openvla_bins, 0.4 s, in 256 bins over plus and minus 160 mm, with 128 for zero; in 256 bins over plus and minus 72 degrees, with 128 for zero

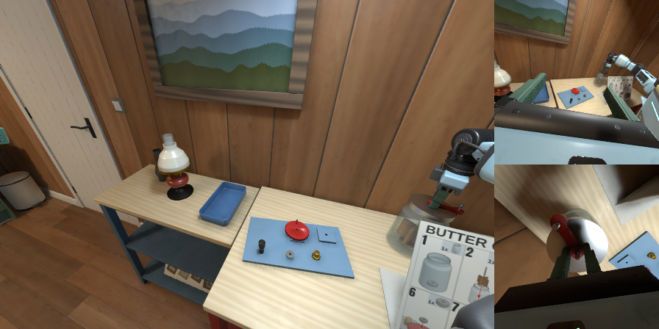R 594 120 583, 0 85 52, -72 36 -59, 26. L -282 -14 195, 73 -22 65, 68 35 -64, 110. Base. Camera 1450, 0 -86 -51

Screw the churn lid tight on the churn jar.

127 127 128 127 127 128 94 128 128 128 128 128 128 255 128 128 128
